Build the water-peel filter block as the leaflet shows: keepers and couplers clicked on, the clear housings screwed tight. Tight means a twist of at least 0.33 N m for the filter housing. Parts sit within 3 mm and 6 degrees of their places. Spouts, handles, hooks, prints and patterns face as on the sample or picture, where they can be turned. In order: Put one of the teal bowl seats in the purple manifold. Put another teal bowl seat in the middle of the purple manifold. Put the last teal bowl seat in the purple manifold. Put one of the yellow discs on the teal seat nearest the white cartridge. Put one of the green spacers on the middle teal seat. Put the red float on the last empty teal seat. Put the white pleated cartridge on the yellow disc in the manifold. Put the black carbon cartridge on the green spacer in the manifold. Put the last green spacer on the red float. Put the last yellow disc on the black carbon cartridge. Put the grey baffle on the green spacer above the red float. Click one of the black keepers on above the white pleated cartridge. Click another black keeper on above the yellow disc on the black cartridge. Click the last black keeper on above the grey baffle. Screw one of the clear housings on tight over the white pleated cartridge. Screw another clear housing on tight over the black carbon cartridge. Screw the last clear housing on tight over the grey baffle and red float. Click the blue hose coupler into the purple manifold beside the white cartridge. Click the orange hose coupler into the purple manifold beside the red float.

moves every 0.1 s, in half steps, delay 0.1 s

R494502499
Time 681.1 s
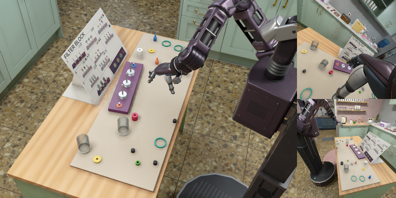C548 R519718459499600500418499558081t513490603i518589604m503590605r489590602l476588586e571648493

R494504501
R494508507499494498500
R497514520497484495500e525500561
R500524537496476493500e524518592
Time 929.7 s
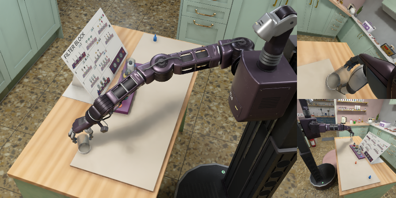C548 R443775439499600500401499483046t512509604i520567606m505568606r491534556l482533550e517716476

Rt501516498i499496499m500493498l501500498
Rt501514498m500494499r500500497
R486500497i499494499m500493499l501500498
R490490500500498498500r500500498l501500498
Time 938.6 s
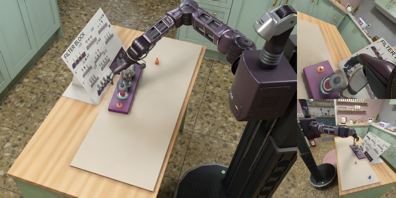C548 R477764509500600500402500478059t505501604i520573606m505573605r492533556l482533550e547701551

R471506458t507500500
R457506474t506504501
R449504497t504506501
R449504515t501508501
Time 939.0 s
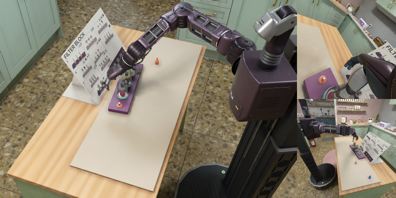C548 R471764502501600500403501478064t515496604i520573606m505573605r492533556l482533550e540701545

R461504534t497510501
R481506549t493510500
R504508552t491505500
R525508545t489500499
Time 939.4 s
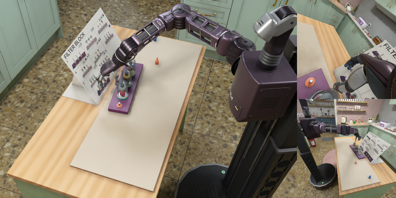C548 R465764509500600499402500478050t519510604i520573606m505573605r492533556l482533550e539701544

R541506526t490494500
R550506505t492489500
R546506480t498487500
R537506465t502487500
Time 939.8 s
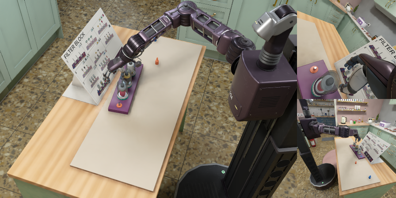C548 R473764514500600500402500478049t506512604i520573606m505573605r492533556l482533550e546702550

R527506473t506490500
R519506490t508494501
R511504498t505501501
Rt503505501
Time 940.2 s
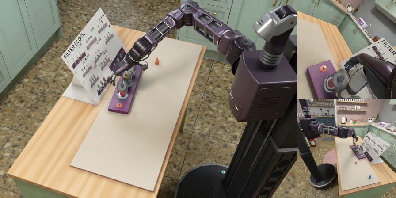C548 R479764510500600500403500478061t511499604i520573606m505573605r492533556l482533550e548702552

Rt501506501
Rt501505500
R497504497
hold
R497504497
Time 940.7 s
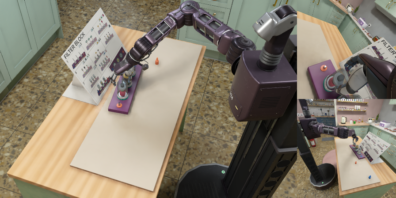C548 R479764510500600500402500478054t513506604i520573606m505573605r492533556l482533550e549702552

R491504496
R483502492
R481502475e511494507
R481504459e500494500
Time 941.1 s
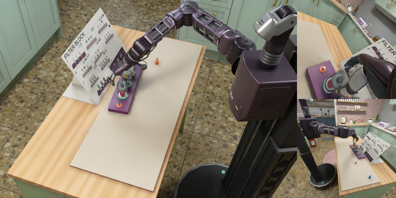C548 R477764509500600500402500478057t512503604i520573606m505573605r492533556l482533550e548702551

R471504456e497494497
R458504468t502507501
R449504490t501508501
R450506511t499508501
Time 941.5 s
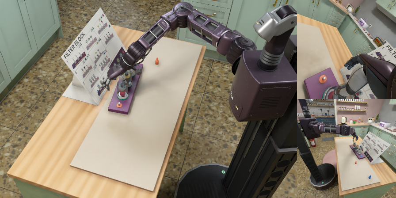C548 R471764502501600500402501478058t515502604i520573606m505573605r492533556l482533550e541701545

R462504530t496508500
R476504542t493506500
R495506546t492503499
R515506542t494500499
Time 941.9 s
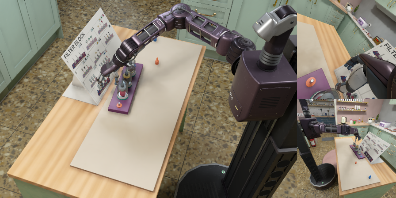C548 R465764508500600500402500478049t514511605i520573606m505573605r492533556l482533550e538701543

R531504528t496496500
R540502511t498494500
R543504491t501493500
R539506474t503492500
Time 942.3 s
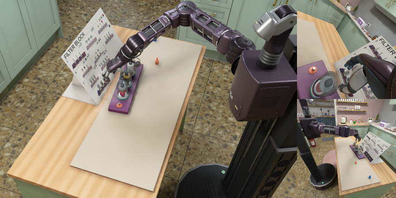C548 R472764514500600500402500478048t507513604i520573606m505573605r492533556l482533550e545701549

R524506458t506492500
R506506448t508494501
R485506447t509498501
R469506458t509502501
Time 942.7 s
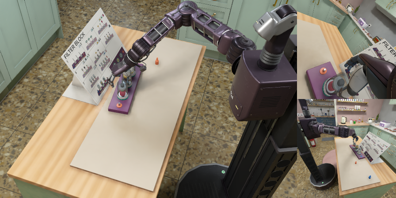C548 R477764507500600500403500478060t509500604i520573606m505573605r492533556l482533550e546702550

R454506477t506505501
R451504491t503506501e499492498
R458502494t500506500
R473502492t497505500
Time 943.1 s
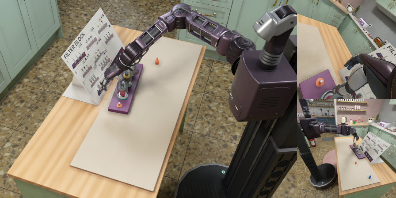C548 R468765502501600500402500478057t518504605i520573606m505573605r492533556l482533550e539701544

R507504485t496502500
R540504485
R557502501500492500500
R556502523500484500500t499499500
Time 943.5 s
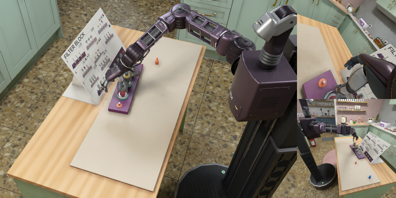C548 R472765500500600500403500477054t514507605i520573606m505573605r492533556l482533550e539701544

R535504543500482500500
R513506550500482500500
R501520533500482498500
R498534510500482498500
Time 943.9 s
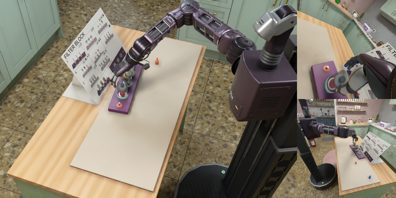C548 R479765510499600500407499464054t513506605i520573606m505573605r492533556l482533550e548702552

R497526497
R497512497500496500500
hold
hold
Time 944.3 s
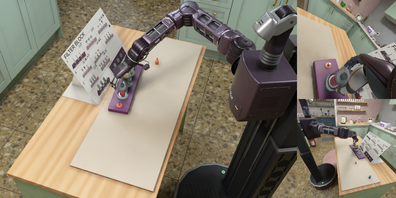C548 R479769510500600500409500458054t513506605i520573606m505573605r492533556l482533550e549703552

hold
hold
R499504494
hold
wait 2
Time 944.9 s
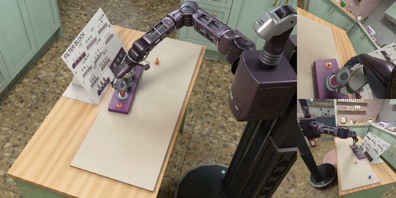C548 R479769510500600500409500458054t513506605i520573606m505573605r492533556l482533550e549703552

R499516496t499511500i500490500m500488500
R499526496
R499526496t500510500i500490500m500489500
R499522496500504498500t501507499i500499499m500497499r500500499
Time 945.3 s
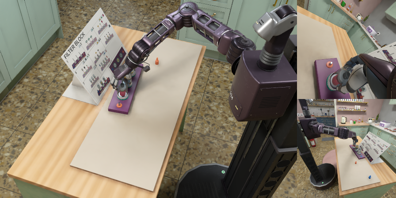C548 R479771510500600500409499458044t512509605i520565606m505566606r492533556l482533550e548704551

R499522498500524498500t502526494i499492498m500489496r500500498l500501499
R499520498501546496500t504542486i498484496m499482493r500500498l500500498
R499520498500558498500t504545483i498480495m499479492r500500498
R499518496500562498500t504546482i498478494m499477492r500500498l501500498
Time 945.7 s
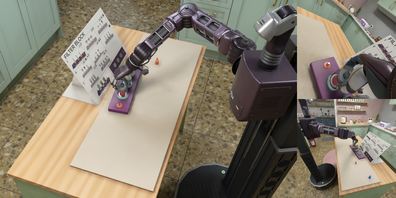C548 R479772510500600500402500479041t514510605i519564605m505565605r492534553l482533548e547705551

R499518496500562498500t503546481r500500498l501500498e509508506
R499518496500562498500r500500498e503504503
R499518496500562500500l500500498e500504500
R499518496500560500500r499500498l500500498
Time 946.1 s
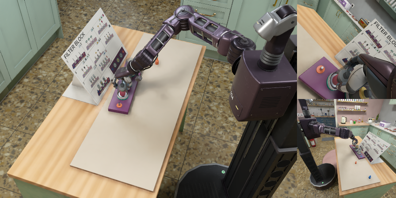C548 R479772510500600500403500524041t515511605i519564605m505565605r492536552l483533546e543706548

R499518496500560498500
R499518496500558498500t503544483m500478492r500500498l500501498e490492491
R499518496500538498500t502543483i499479494r500500498
hold
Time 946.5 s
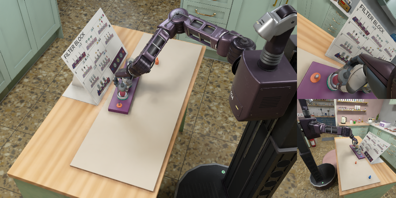C548 R479772510499600500421500561041t514511605i519564605m505565605r491537551l482533544e537706541

Rt503542484i498480495m500479493r500500498l500501499
hold
Rt502532491i498485497m500484495
R499516496t500511499i500495499m500494499r500499500
R499514496t500499500i501501500m500501500r500500501l500499501e525492526
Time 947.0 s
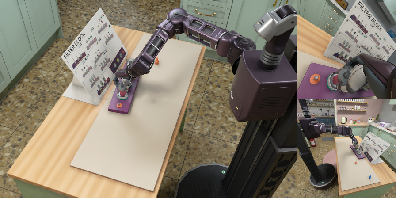C548 R479772510500600500422500563041t514511605i519564605m505565605r491537549l482535543e535705540

R499512496t500497500i501503500m500503500e521486523
R499510496t500495499i501504500m500504500e523490526
R499506496t499491499i500510500m500510500r500498503l501499502e527496527
R499504496500496500500t499495500i500507500m500508500r500498503l500499504e530494530
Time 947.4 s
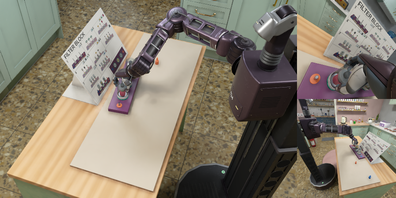C548 R479772510500600500422500563049t514507604i521568605m505569605r491537550l482533544e535703539

R499498496500470500500t499499500i499503500m500502500r500497505
R497494495498440500500t499503500r500498505
R497496497498428500500t499503500r500498505l500500501
R498500500500426500500i500499500r500499501l501500501
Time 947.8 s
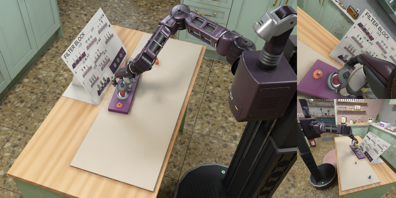C548 R479771510500600500408501538056t513505604i520573605m505573605r492534555l482532548e538702543

R497500497500424500500l501500501
R497502497500424500500l500500501
R499504498500426500500l500500501
R499504498500430500500l500500501
